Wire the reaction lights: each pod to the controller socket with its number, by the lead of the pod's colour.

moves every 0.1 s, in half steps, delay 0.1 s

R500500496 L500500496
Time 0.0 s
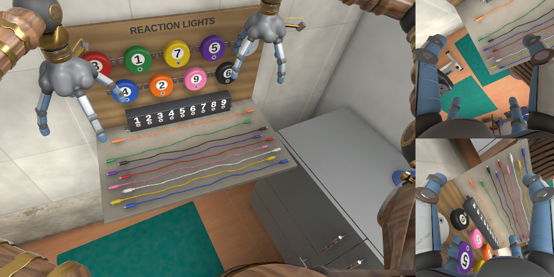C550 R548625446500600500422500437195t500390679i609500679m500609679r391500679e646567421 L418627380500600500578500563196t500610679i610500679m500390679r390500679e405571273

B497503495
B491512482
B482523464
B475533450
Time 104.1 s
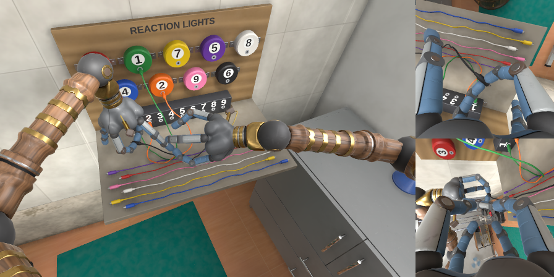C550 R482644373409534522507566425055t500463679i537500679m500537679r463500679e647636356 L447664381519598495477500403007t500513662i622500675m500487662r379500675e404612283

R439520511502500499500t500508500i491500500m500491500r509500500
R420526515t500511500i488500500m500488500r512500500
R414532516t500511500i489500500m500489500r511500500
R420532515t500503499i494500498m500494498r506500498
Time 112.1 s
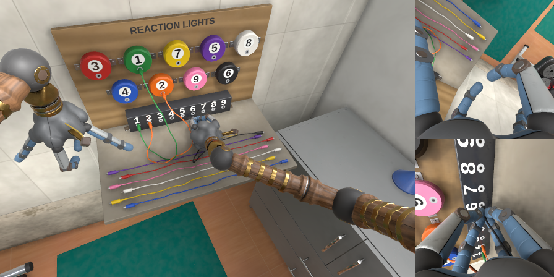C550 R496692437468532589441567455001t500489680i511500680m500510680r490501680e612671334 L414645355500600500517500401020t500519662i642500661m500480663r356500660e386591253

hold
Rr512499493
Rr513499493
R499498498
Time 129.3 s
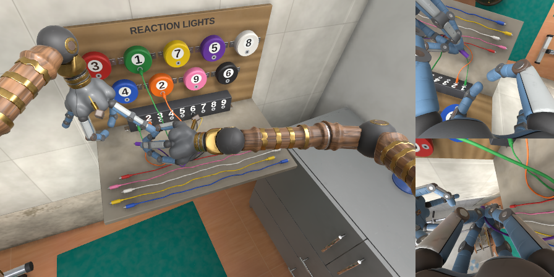C550 R458662380409536521508565425001t500489679i510500679m500510679r489501680e623632366 L428646379515599497485499401019t500519662i645500659m500481662r354500658e396592278

R549516501495532487500e532550464 L452502412500468516500
R551514504496534489500t500509495i488500493m500488493r514499492e527550463 L457502416501470513500
R552516506499536491500i487500493m500487493r515499492e522552459 L465502433500476512500
R552518506500538493500t500510494i486500492m500486492r516499491 L474504453500484507500
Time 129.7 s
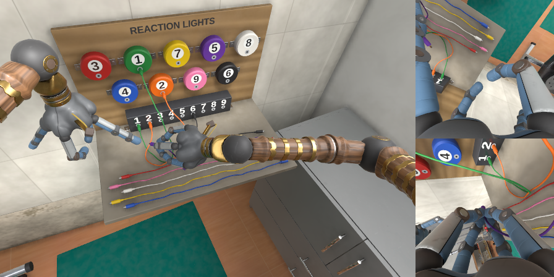C550 R467664381418545536499562422001t500489679i510500679m500510679r489501680e626642359 L419645363505600500506500400019t500519662i645500658m500481662r354500658e388591259

R552518506500538496500 L486502476499492503500
R552520506502538496500 L495502491498496501500
R551520507504538500500t500510495 L499502498
R550520503505538501500
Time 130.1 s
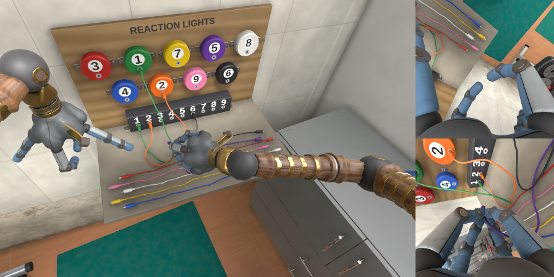C550 R482668384435548559478562425001t500489679i510500679m500510679r489501680e627654350 L414645355500600501517501401019t500519663i645500658m500481662r354500658e386590253

R550518503508538502500
R551518504512536505500
R550520505513536506500
R547522509512534509500
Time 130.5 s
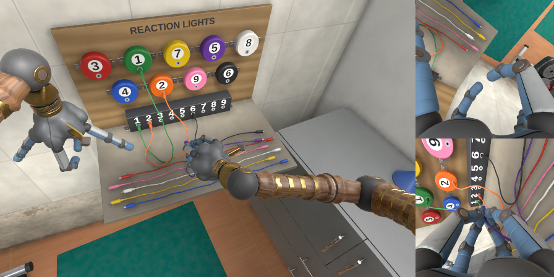C550 R494672386452543577457565437001t500489680i510500679m500510679r489501680e626665339 L414645355500600500517500401019t500519663i645500658m500481662r354500658e386590253

R536522521511528507500
R517526536510520506500
R494530557507512503500t500508495i488500493m500488493r514499492
R477532574t500508496i490500494m500489494r513499493
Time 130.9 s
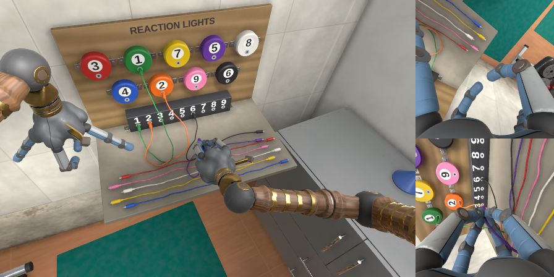C550 R502676392467534588442567453001t500489680i510500679m500510679r489501680e626671331 L414645355500600500517500401019t500519663i645500658m500481662r354500658e386590253

R469530581
R467530582t500509495i488500493m500488493r514499492
R468530579i487500492m500487492r516499491
R466528576t500510494i486499492m500486492
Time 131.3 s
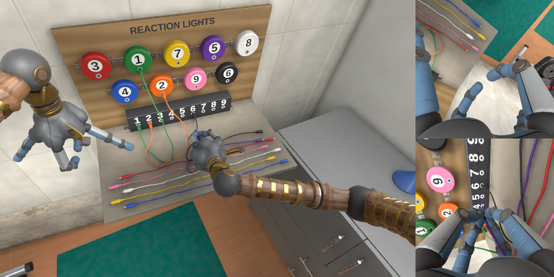C550 R497683410469533589441567455001t500489680i510501679m500510679r489501680e620668335 L414646355500600500517500401019t500519663i645500658m500481662r354500658e386590254

R462528565
R459526557
R460522547
R465516539
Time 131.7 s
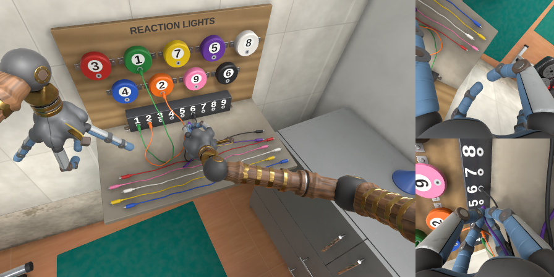C550 R490690425469533589441567455001t500489679i510500679m500510679r489501680e611664341 L414645355500600500517500401019t500519663i645500658m500481662r354500658e386590253

R477510528
R487504517
Rt500508495i488500493m500488493r514499492
Rt500507496i490500495m500490495r512499494
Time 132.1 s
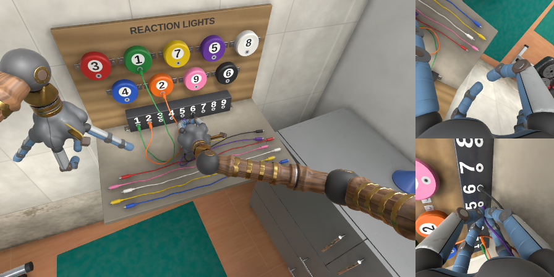C550 R485692432469533589441567455001t500489679i510500679m500510679r489501680e605662344 L414645355500600500517500401019t500519663i645500658m500481662r354500658e386590253

R496500498
hold
Ri490500494
hold
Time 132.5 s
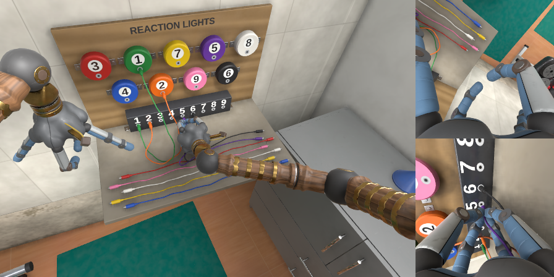C550 R484692432468533589441567454002t500489680i510500680m500510679r489501681e605661344 L414645355500600500517500401019t500519663i645500658m500481662r354500658e386590253

hold
R498500501
R498500504
R495500508
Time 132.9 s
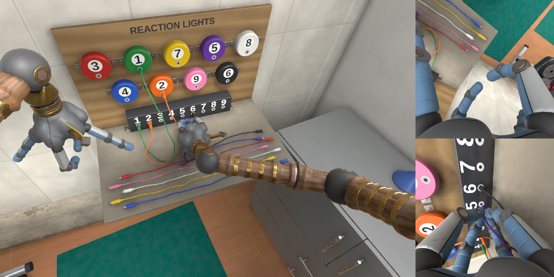C550 R484692433468533589441567454002t500489680i510500680m500510679r489501681e605661345 L414645355500600500517500401019t500519663i645500658m500481662r354500658e386590253

R494500510
R494500510
R495500508
R497504507
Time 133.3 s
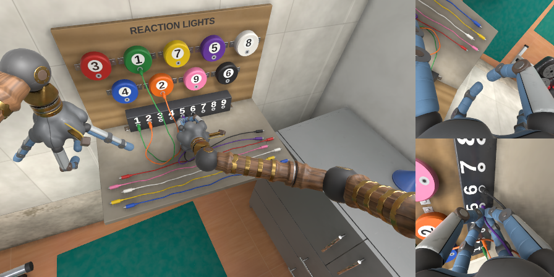C550 R483692435468533589441567454002t500489680i510500680m500510679r489501681e604660346 L414645355500600500517500401019t500519663i645500658m500481662r354500658e386590253

R499508505t500508496i489500494m500489494r513499493
R500510504t500509495i488500493m500488493r514499492
R500512507t500510495i487500492m500487492r515499491
Ri486500492m500486492r516499491
